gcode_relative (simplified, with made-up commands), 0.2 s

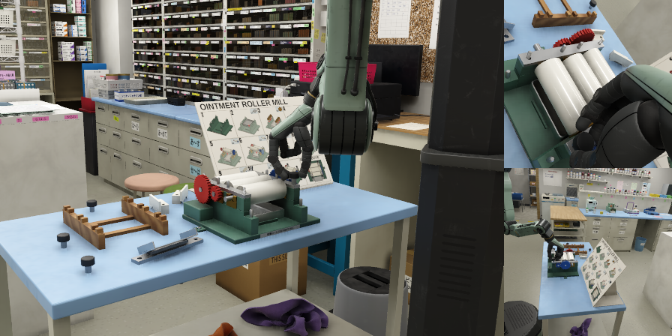R 274 -322 128, -16 0 -99, 99 1 -16, 24, tips 20 33 148, 31 77 150, 8 77 150, -14 48 80. Base. Camera -135 867 420, 39 -89 -22, -92 -40 2

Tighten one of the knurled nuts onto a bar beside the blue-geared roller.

G91 G1 X-0.6 Y0.1 Z-0.1 A-0.1 B0.0 C-2.3 S17.3
M100 (index) 0.0 -2.7 0.0
M100 (middle) 0.0 -2.5 0.0
